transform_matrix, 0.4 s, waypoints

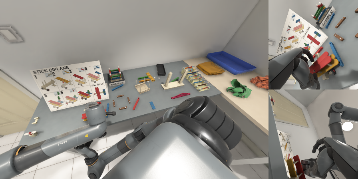R 411 66 74, 78 -58 22, 12 49 86, 15, tips 17 24 107, 26 68 109, 6 44 75, -13 40 66. L 479 -8 78, 16 34 -93, -96 25 -8, 24, tips 17 -18 108, 26 -74 109, 6 -44 74, -13 -40 66. Base. Camera 111 -49 609, 52 -41 -75, -62 -78 0
right matrix: 0.608 0.122 0.784 0.411 0.650 0.490 -0.581 0.066 -0.455 0.863 0.219 0.074; gripper: 0.015; thumb: 0.017 0.024 0.107; index: 0.026 0.068 0.109; middle: 0.006 0.044 0.075; ring: -0.013 0.040 0.066
left matrix: -0.206 -0.965 0.164 0.479 -0.907 0.251 0.339 -0.008 -0.368 -0.079 -0.927 0.078; gripper: 0.024; thumb: 0.017 -0.018 0.108; index: 0.026 -0.074 0.109; middle: 0.006 -0.044 0.074; ring: -0.013 -0.040 0.066
base: 0.000 0.000 0.000

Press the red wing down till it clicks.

right matrix: 0.608 0.122 0.784 0.410 0.650 0.490 -0.581 0.066 -0.455 0.863 0.219 0.074; gripper: 0.016; middle: 0.006 0.044 0.074; ring: -0.013 0.040 0.067
left matrix: -0.211 -0.962 0.173 0.479 -0.907 0.259 0.332 -0.008 -0.364 -0.086 -0.927 0.092; ring: -0.013 -0.040 0.067
base: 0.000 0.000 -0.001
